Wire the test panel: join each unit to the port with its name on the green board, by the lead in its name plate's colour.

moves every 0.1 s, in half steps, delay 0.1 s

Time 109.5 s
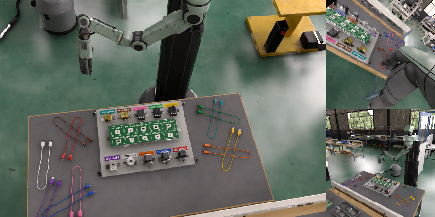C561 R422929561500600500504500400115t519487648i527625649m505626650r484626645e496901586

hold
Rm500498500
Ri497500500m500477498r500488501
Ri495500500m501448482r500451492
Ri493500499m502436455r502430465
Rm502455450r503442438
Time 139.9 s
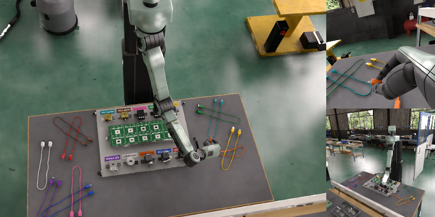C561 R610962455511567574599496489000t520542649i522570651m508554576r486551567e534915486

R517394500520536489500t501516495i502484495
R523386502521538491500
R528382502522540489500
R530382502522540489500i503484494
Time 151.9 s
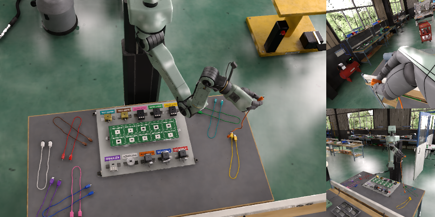C561 R633822443580554525535492407001t520542648i521571651m508554576r486551567e565883467

R485512416489512512500t501510497i502489496
R486520419488512511500t501512496i502488496
R487530425488514511500t501514496i502487496m500500499
R490540431489514512500t501515495i502486495
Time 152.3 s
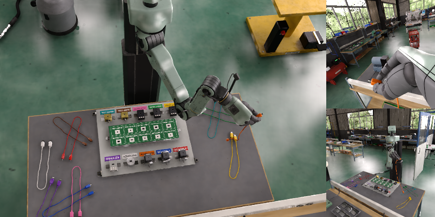C561 R630826424576563513528487405000t520543648i522570650m508554576r486551567e562880462

R494544442489514512500t501516495i502484495
R498546450489514512500t501515495
R502546460488512511500
R501546467488512511500
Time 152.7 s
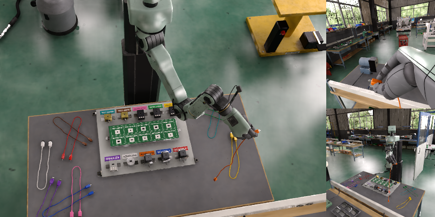C561 R628836410571571501520481404000t520543648i521570651m508554575r486551567e559884463

R502544477490512510500
R502542487491510509500
R502538494494508505500t501513496i502487496
R501534496496504502500t501508497i502491497
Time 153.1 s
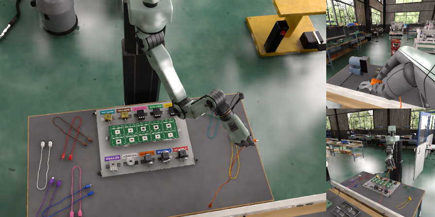C561 R629847405565575490514476404000t520543648i521570651m508554575r486551567e559889468

R498536499497500505500t500507498i501493498
R494544501498500510500m500500501
R488560506494500523500t501508498r500500501
R483578510487496535500
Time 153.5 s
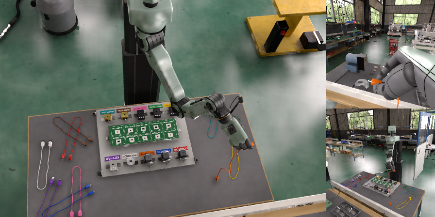C561 R627856405560579488515474405001t520542648i521571651m508554576r486551567e557894472

R472584512485496546500
R461586514483496552500
R449584513482494556500t501509497i502491497
R441580515482494556500t501511497i502489497
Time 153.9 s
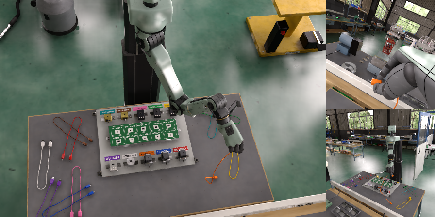C561 R619876407529593479529470409001t520542649i521571651m508554576r486551568e556902480

R435574516482496556500t501512496i502488496r500500499
R434572517484496555500t501513496i502487496
R431572518484496555500t501515495i502485494
R427572517482494556500i502484494m500500499
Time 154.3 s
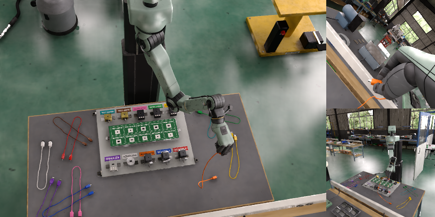C561 R602893410490594466544474414000t520543648i522570651m508554576r486551567e551910491

R427572517482494556500
R424572517482496556500i502485495
R424572517482496553500
R424574518482496553500
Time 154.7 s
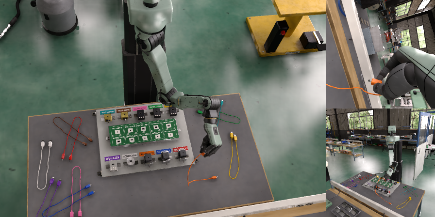C561 R584908413455576453557484419000t520543648i521570650m509554575r486551567e541920504

R424574518483498552500t501513496i502487496
R421572515485504546500t501512497i502489497
R417564517489516529500t501507498i501493498
R413554519494532513500t501508497i502491497
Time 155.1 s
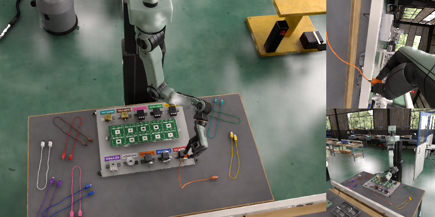C561 R565923417431549446560496420000t520543648i521571651m509554575r486551567e525927519

R410544520495544497500t501510497i502489497
R414540518496550488500t501512496i502488496
R445524512498534489500t501514496i501487496
R480508503499514494500t502515495i502485495
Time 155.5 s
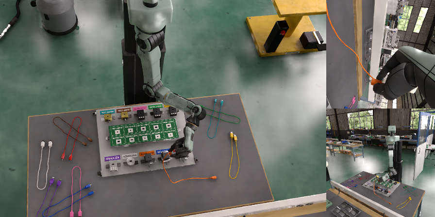C561 R546933422419549468532492406000t520543648i522570651m509554575r486551567e519928523

Rt501513496i502487496
Rt501508498i502491498
Rt501507498i501493498
Rm500500501
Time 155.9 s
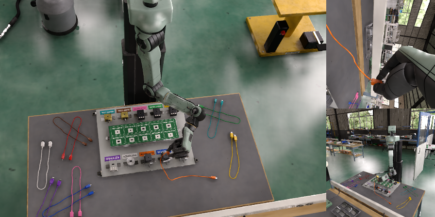C561 R545933422419550470529491405001t520543648i522571651m509554575r486551567e519928523

R493502503501504498500r500500501
R460518508499524492500
R425538513498544486500
R410550517497552483500t501508498i501492498
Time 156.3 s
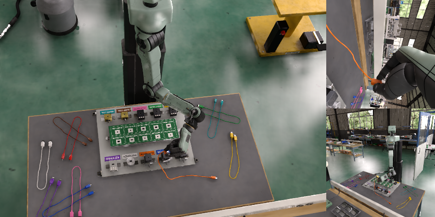C561 R539936424418554480516489402001t520542648i521571651m509554576r486551568e519928522

R412556517495554482500t501510497i501490497
R424564515496552485500t501511497i502488496r500500499
R439566511496544488500t501512496i502487495
R461556507497530490500t501514495i502486495
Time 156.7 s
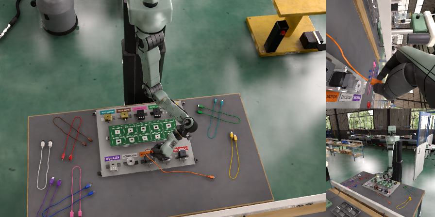C561 R521950428424564510476487404000t520543648i521570651m509554576r486551568e518928521

R480540503499518494500t501516495i502485495
R492520501
Rt501513496i502487496m500500499
Rt501508498i501491498
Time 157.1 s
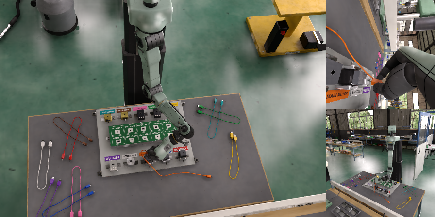C561 R517957429428567519464487407000t520543648i521571651m509554576r486551567e518928519

Rt501506498i501492498
Rt501507498m500500501
R502506497501500498500
R503512492504500498500
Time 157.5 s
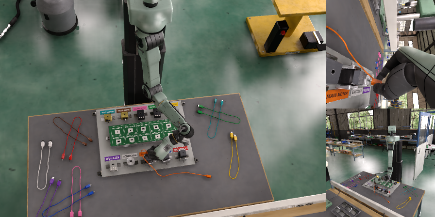C561 R517957429428567519465488407001t520542648i521571651m509554576r486551567e518928519

R503514492504498498500
R503514492
R502510494
R501508498
